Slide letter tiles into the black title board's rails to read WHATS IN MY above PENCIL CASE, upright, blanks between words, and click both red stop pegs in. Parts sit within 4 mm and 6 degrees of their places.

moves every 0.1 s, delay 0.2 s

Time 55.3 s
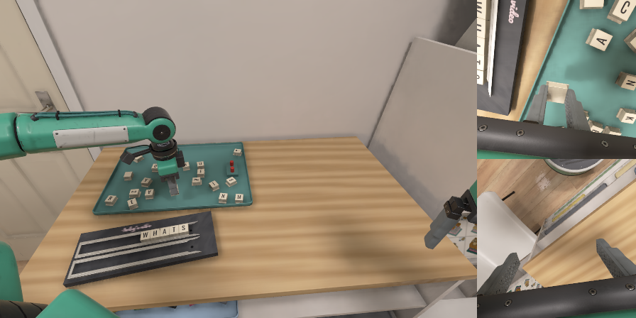C537 R593583297500600499409500542110e657539231 L459622368500600500469500595025e377549328 E525538

L536501460500505500500
L534503461499504500500
L527503469499503499500
L518503479500502499500
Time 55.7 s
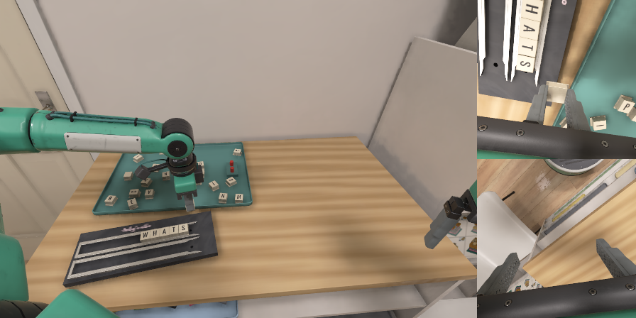C537 R593583297500600499409500542110e657539231 L472622354499600501475499597025e386547335 E525538

L509501489
hold
hold
hold
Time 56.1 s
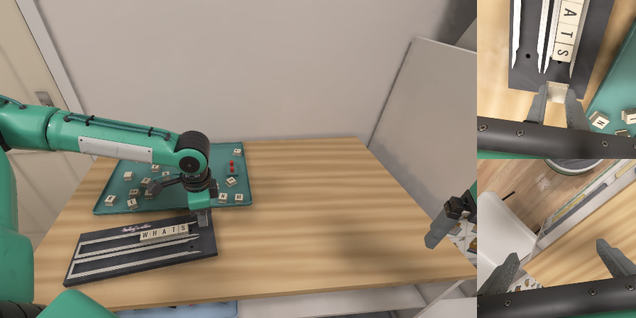C537 R593583297500600499409500542110e657539231 L479623347500600501477500597025e389546338 E525538

L500507499
L500514499e506502504
L498516499
L495512499500501500500
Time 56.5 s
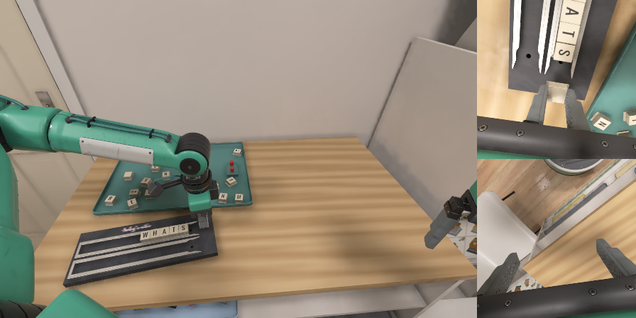C537 R593583297500600499409500542110e657539231 L479626347500600500477500597025e390547339 E525538

L491508497
L487504496500500500500
L482501495
L477501494
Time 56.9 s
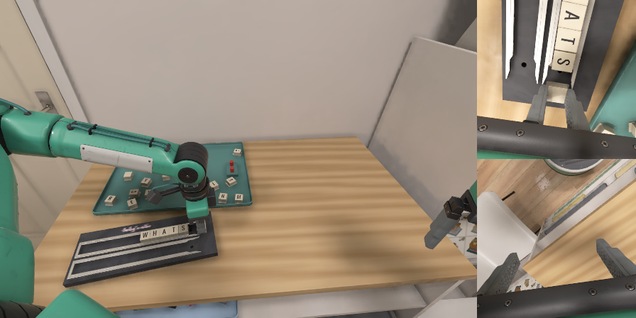C537 R593583297500600499409500542110e657539231 L476630346500600500478500598025e387549337 E525538

L477501494
L479500494
L487500497
hold
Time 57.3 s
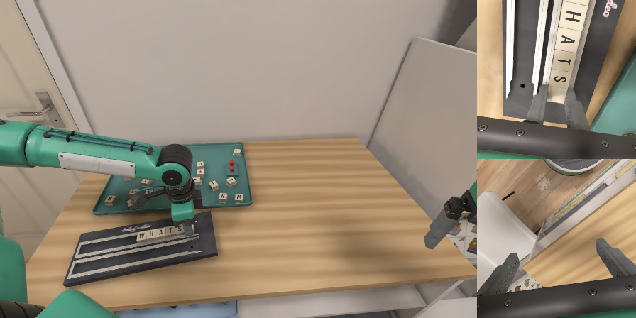C537 R593583297500600499409500542110e657539231 L467630344500600500478500597025e379551330 E525538

L499500499
hold
L500500499500500500510
L500500499500500500507
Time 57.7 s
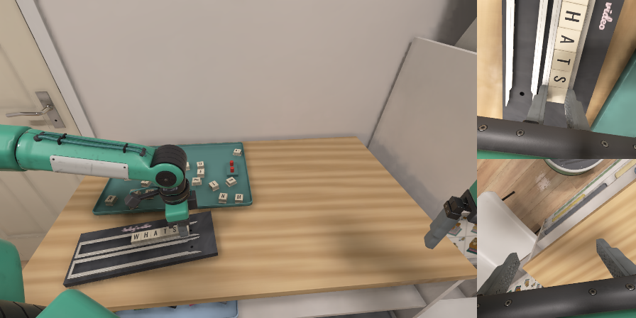C537 R593583297500600499409500542110e657539231 L466630344500600500478500597025e377552329 E525538

hold
hold
L501497499
L500491499
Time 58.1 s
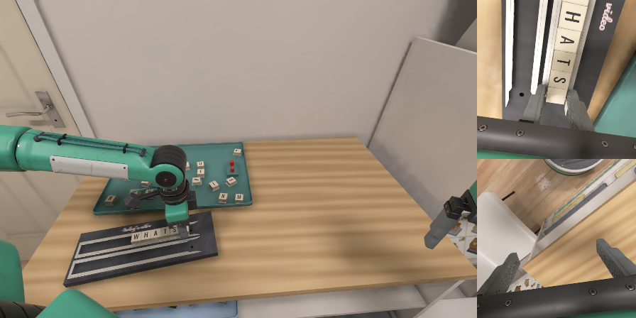C537 R593583297500600499409500542110e657539231 L466630344500600500478500597032e378552329 E525538

L500483501
L503477508500498500500
L507476519500495500500e509487507
L513484536500491500500
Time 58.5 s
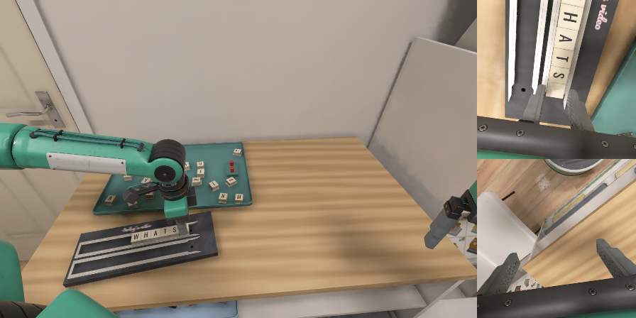C537 R593583297500600499409500542110e657539231 L467624345500600500477500597032e377550328 E525538

L518494549500487500500
L520500556500486500500
L520501556500486500500e534493525
L520501557501485500500e537494525
